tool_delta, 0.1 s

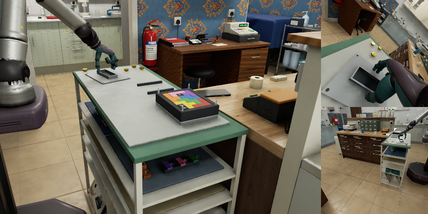R -276 378 1377, 0 100 0, 78 0 63, 67, tips 15 5 124, 24 88 125, 6 88 125, -10 40 66, -21 39 59. Base. Camera 1294, 1 40 92, 100 -2 0

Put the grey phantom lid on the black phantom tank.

R498502519500500501499t500501501i500499501m500500500r500500500l501500500 B500500500
